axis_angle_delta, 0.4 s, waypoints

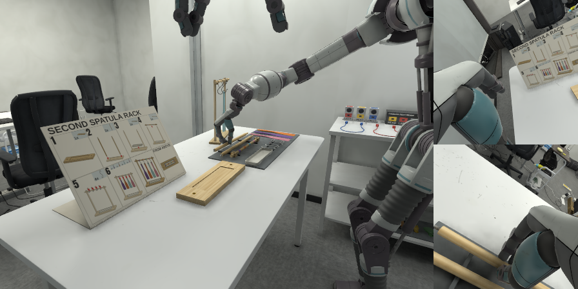R 714 -99 49, -19 5 -98, 95 -25 -20, 8, tips 21 42 153, 29 70 155, 6 71 154. L 515 668 483, 0 0 -100, -100 0 0, 119, tips 21 13 152, 30 -130 154, 6 -130 154. Base. Camera 420 1089 420, 27 -91 -30, -96 -28 -1

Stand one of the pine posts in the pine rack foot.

right position: 0.0 0.8 5.3; rotation: -0.54 -0.56 0.63 2.7; gripper: 0.0; thumb: 0.3 2.3 -0.9; index: 0.0 -1.6 -0.6; middle: 0.0 -0.8 -0.4
left position: 0.0 0.0 0.0
base: 0.0 0.0 0.0
